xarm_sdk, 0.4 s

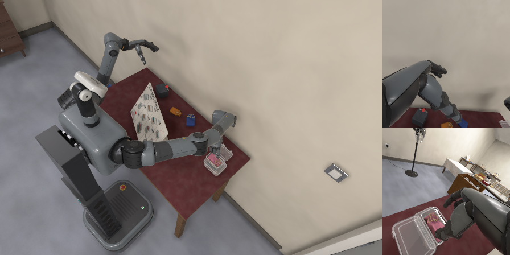R 552 -386 155, -2 -20 -98, -90 -43 10, 39, tips 17 6 124, 27 81 125, 6 44 75, -13 41 67. L 572 199 507, 25 -75 -62, -97 -19 -16, 96, tips 17 13 122, 29 -106 123, 6 -107 125, -18 -107 121. Base. Camera -212 -679 1476, 48 32 -81, 66 -74 10
right.set_servo_cartesian([551.8, -386.3, 155.1, 174.0, -9.6, -63.3])
right.set_gripper_position(350)
right.move_thumb(17.0, 6.1, 124.1)
right.move_index(26.6, 80.6, 125.2)
right.move_middle(5.6, 43.5, 74.9)
right.move_ring(-13.1, 40.6, 66.7)
left.set_servo_cartesian([571.6, 199.2, 507.1, -165.5, -50.4, -90.2])
left.set_gripper_position(850)
left.move_thumb(16.8, 12.7, 122.0)
left.move_index(29.1, -106.0, 123.5)
left.move_middle(5.6, -106.9, 124.6)
left.move_ring(-18.0, -107.0, 121.0)
base.move(0.0, 0.0, 0.0)

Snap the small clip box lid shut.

right.set_servo_cartesian([564.9, -372.9, 157.5, 166.3, 2.2, -35.5])
right.set_gripper_position(321)
right.move_thumb(17.0, 9.9, 124.2)
right.move_index(26.6, 78.7, 125.2)
right.move_middle(5.6, 44.1, 75.2)
right.move_ring(-13.1, 39.6, 66.7)
left.set_servo_cartesian([571.9, 199.1, 507.1, -165.5, -50.4, -90.2])
left.move_index(29.1, -105.9, 123.5)
